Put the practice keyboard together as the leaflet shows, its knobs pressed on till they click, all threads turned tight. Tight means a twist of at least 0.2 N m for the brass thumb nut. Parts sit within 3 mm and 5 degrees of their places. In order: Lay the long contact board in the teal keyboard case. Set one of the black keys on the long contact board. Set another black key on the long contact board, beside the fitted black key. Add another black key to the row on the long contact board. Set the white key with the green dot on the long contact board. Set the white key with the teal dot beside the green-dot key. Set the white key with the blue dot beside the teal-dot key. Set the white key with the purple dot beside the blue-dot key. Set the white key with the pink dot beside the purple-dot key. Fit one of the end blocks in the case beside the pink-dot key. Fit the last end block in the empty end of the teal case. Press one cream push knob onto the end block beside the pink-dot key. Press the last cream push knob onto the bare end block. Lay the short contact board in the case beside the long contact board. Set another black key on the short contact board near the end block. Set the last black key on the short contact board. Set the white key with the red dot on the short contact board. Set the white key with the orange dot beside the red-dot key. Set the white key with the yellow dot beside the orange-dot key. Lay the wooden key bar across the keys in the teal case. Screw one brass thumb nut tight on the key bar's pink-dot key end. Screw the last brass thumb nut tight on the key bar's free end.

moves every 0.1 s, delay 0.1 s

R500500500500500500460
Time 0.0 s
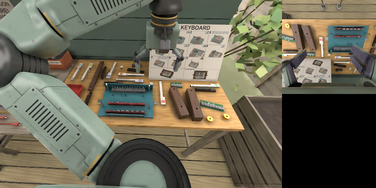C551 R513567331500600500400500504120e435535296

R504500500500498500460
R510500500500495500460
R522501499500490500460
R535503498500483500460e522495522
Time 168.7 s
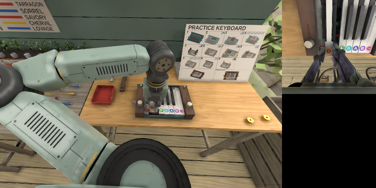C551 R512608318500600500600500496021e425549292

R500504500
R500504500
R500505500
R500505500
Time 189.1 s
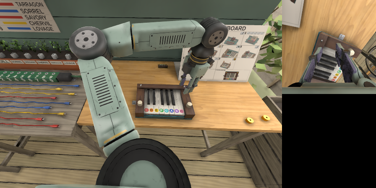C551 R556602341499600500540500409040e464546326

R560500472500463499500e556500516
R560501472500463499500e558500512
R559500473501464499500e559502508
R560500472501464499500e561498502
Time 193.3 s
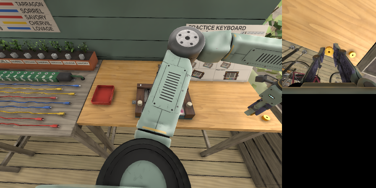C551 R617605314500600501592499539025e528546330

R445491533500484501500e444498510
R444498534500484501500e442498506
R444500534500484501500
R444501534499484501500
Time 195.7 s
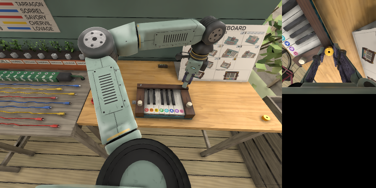C551 R556603350500600500546500589025e468547329

R500501500500494500500
R500502500500520500500
R500502500500541500500
R501502500500548500500
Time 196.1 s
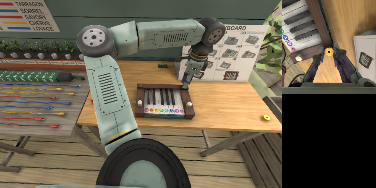C551 R556604350500600500542500591025e468546328

R501502500500549500500
R501502500499548500500
R500501500499547500500
R500501500500547500500
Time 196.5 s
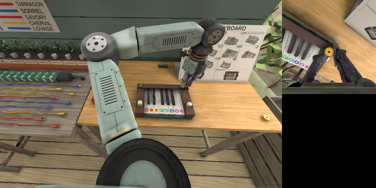C551 R556604350500600500591500542025e469552330

R500502500500548500500
R501502500500549500500
R501501500499549500500
R500501500499547500500
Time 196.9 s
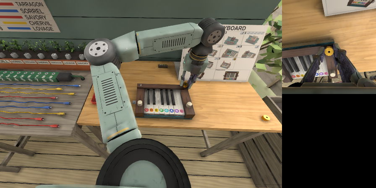C551 R556604350500600501596500474025e469557332

R500502499500547500500
R500502499500548500500
R500502499500549500500
R500501500500548500500
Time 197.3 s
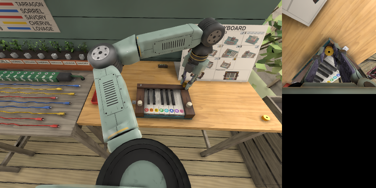C551 R556604350500600500564500424025e469561333

R500502500500547500500
R500501500500548501500
R500502500500548501500
R500502500500548500500
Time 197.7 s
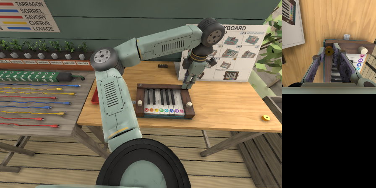C551 R556604350500600500492500400025e470565334

R500502500500548500500
R500502500500548500500
R500501500500549500500
R500502500500547500500
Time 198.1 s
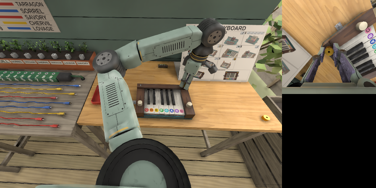C551 R556604350500600500429500430025e471568335

R500502500500548500500
R500502500500549500500
R500501500500548500500
R500502500500548500500
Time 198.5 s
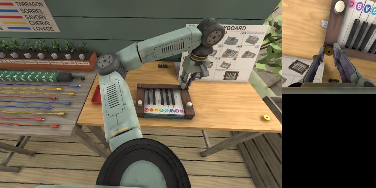C551 R556604350500600500400500491025e471570335

R500501500500548500500
R500501500500549500500
R500501500500548500500
R500502500500541500500
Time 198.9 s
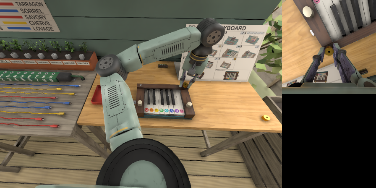C551 R556604350500600500418500557025e472573335

R500502500500522500500
R500502500500508500500
hold
hold
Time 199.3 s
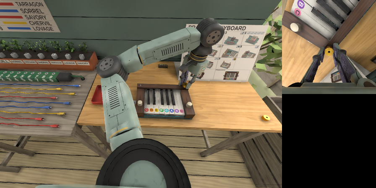C551 R556605350500600500445500584025e472574336

R500500500
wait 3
R501501500500475500510e493465494
R501501501500450500508e488438487
R501502501500437500500
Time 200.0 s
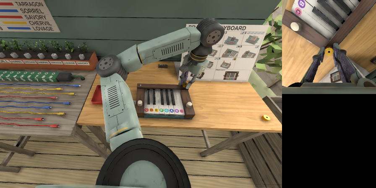C551 R556604350500600500436500577025e471569335

R500500501500437500500e497472492
R500500500500437500500
R500499500500438500500e499488496
R500500500500439500500
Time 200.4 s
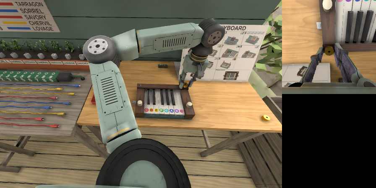C551 R556605350500600500400500496033e469553331

R500500501500438500500
R500500500500439500500
R500500500501438500500e499493497
R500500500501437500500e499499499
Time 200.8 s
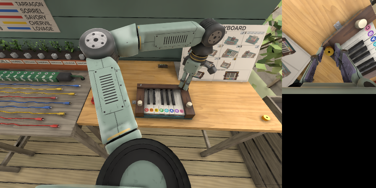C551 R556605350500600500440499420033e469547329

R500500500500438499500e498504501
R500500500500438499500e499503501
R500500500500438500500e500497499
R500500500500439500500e501495498
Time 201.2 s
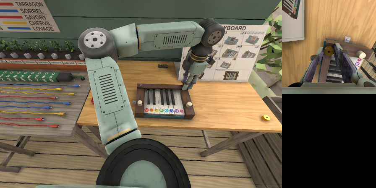C551 R556605350500600500526500404033e468548329

R500500500500438500500e500503501
R499500500500437500500
R500500500500438500500e500502501
R500500499500438500500e500502501
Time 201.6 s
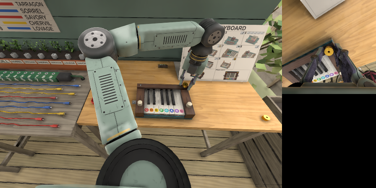C551 R556605350500600500592500460033e468547328

R500501499500438500500e500505502
R500500500500438500500e500500500
R500500500500438500500e501497499
R500500501500438500500e500500500
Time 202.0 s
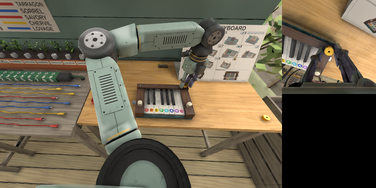C551 R556605350500600500588500547033e468548329

R500500500500446500467
R500500500500488500500
R500500500500533500500e500511504
R500500500500557500500
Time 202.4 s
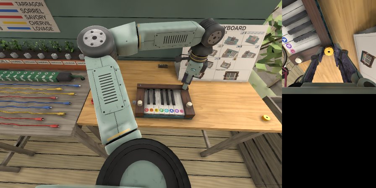C551 R556605350500600500545500589029e468547328

R500500500500562500500
R500500500500563500500e502520507
R501500500500563500500
R501500500500562500500
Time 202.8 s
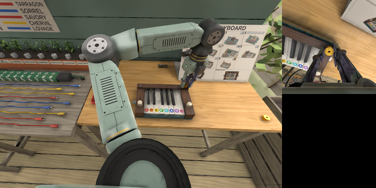C551 R556605350500600500597500525025e468554331

R501500500500563500500
R500500500500562500500e500500500
R501500500500562500500
R501500500500561500500e501499500
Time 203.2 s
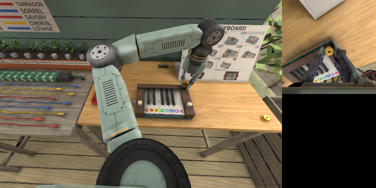C551 R556605350500600500579500439025e469559332

R501500500500562500500e500496499
R500500500500562500500
R500500500500563500500e501504501
R500500499500563500500e500497499
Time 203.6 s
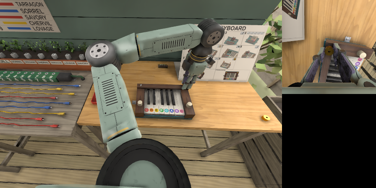C551 R556605350500600500503500400025e469559332

R500500499500561500500
R500500499500562500500e502501501
R500500499500563500500e500496499
R500500499500562500500
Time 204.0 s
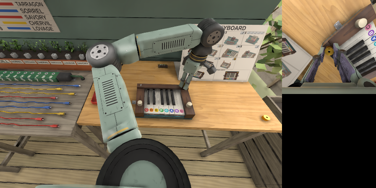C551 R556605350500600500423500436025e469559332

R500500500500561500500e501499500
R500500500500562500500e499497499
R500500500500561500500
R500500500500563500500
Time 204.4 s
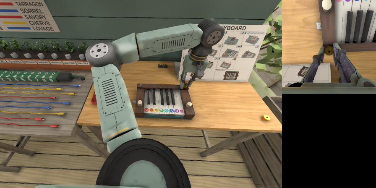C551 R556605350500600500402500520025e469558332

R500500500500558500500
R500500500500537500500
hold
hold
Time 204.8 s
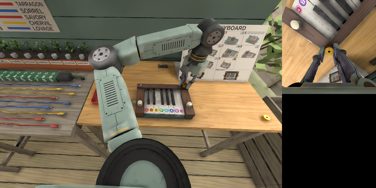C551 R556605350500600500441500580025e469562333

hold
R500500500500475500510
R499501500500450500508
R499501500500439500500
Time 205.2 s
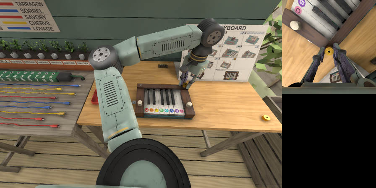C551 R556605350500600500435500576027e469562333

R500501500500438500500
R500500500500438500500
R500500500500437500500
R500499500500438500500
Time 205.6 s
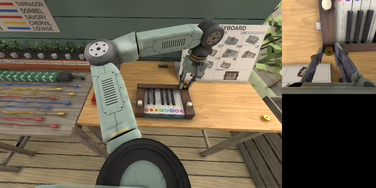C551 R556605350500600500400500497033e468556331

R500500500500438500500
R500500500500437500500
R500500500500438500500e500489496
R500499500500437500500e499495498
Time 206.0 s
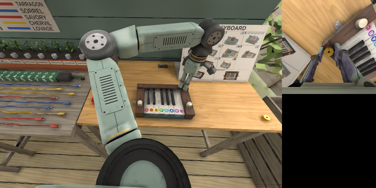C551 R556605350500600500440500420033e468549329

R500500500500438500500e499497499
R500500500500438500500e499501500
R500500500500438500500e500498499
R500500500500438500500e499503501
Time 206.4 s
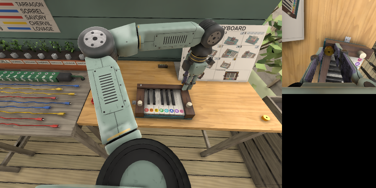C551 R556605350500600500526500403033e468547329

R500500500501437500500
R500501500500438500500e500503501
R499500500500439500500e500502500
R500500500500437500500e500506502
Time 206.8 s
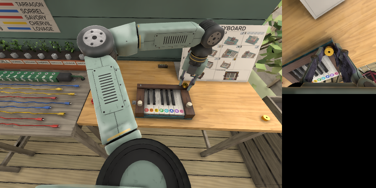C551 R556606350500600500591500459033e468547329

R500499500500438500500e501499500
R500500500500438500500e500500500
R500500500500437500500e500500500
R500500500500438500500
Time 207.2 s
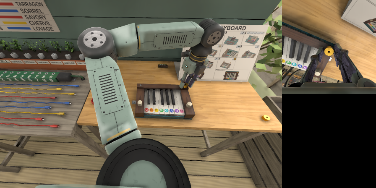C551 R556605350500600500593500537033e468547329

R500500500500447500467e501489496
R500500500500489500500
R500500500500533500500
R500500500500557500500
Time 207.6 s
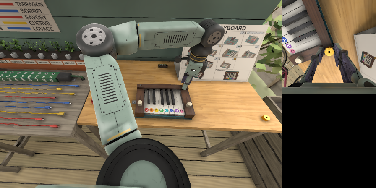C551 R556605350500600500540500592032e468545328

R500500500500563500500
R500500500500563500500
R500500500500563500500e502520507
R500500500500563500500
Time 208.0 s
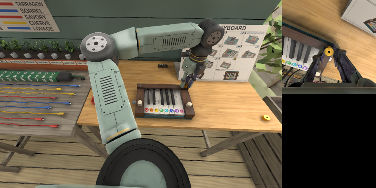C551 R556605350500600500597500526025e468552330

R500500500500562500500
R500500500500563500500
R500500500500562500500e501500500
R500500500500562500500
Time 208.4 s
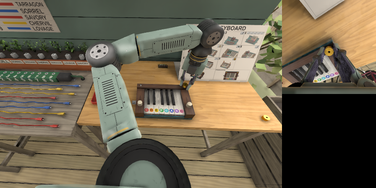C551 R556605350500600500580500440025e469559332

R500500500500562500500e500501500
R500500500500562500500e500496499
R500500500500563500500
R500500500500562500500e502505502
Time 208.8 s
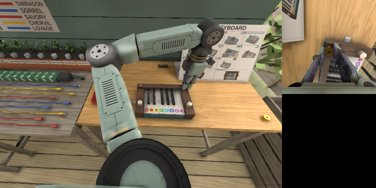C551 R556605350500600500502500400025e469558332

R500500500500563500500e499496499
R500500500500561500500
R500500500500563500500e499501500
R500499500500563500500e500497499
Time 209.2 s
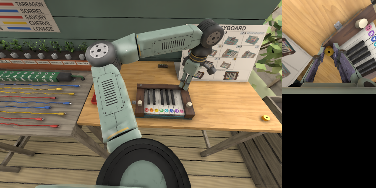C551 R556606350500600500431500427025e469559332

R500499500500563500500
R500499500500561500500e499505501
R500499500500563500500e498497499
R500499500500563500500
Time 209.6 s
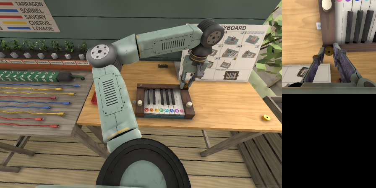C551 R556605350500600500402500520025e469559332

R500499500500557500500
R500499500500536500500
R500499500500515500500
hold
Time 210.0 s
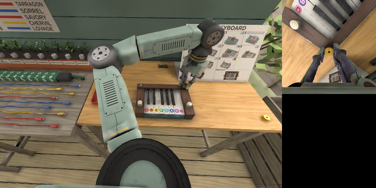C551 R556605350500600500443500582025e469561333

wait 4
R500498500
hold
hold
R500498500500475500510
R500498500500450500508
R499498500500438500500
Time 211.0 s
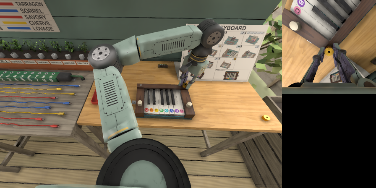C551 R556605350500600500435500576025e469561333

R499500500500439500500e497481494
R500500500500437500500
R500500500500438500500
R500500500500439500500
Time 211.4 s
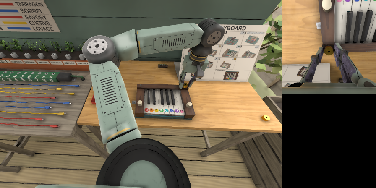C551 R556605350500600500400500496033e468553331

R500500500500438500500
R500500500500439500500e499496498
R500500500501437500500
R500500500500438500500e499501500
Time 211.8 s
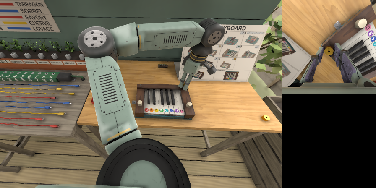C551 R556605350500600500440500420033e468547329

R500499500500439500500e499503501
R500500500500438500500e499503501
R500500500500439500500e500500500
R500500500500439500500e500496498
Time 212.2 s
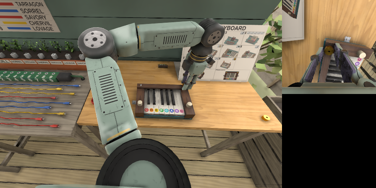C551 R556605350500600500515500401033e468547329

R500500500500438500500e500501500
R500500500501437500500e500498499
R500500500500438500500e500502501
R500500500500438500500e500499500
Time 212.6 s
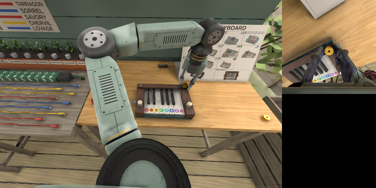C551 R556605350500600500592500460033e468547328

R500501500500437500500e500505502
R500500500500438500500e500500500
R500500500500439500500e500500500
R500499500500439500500e500500500
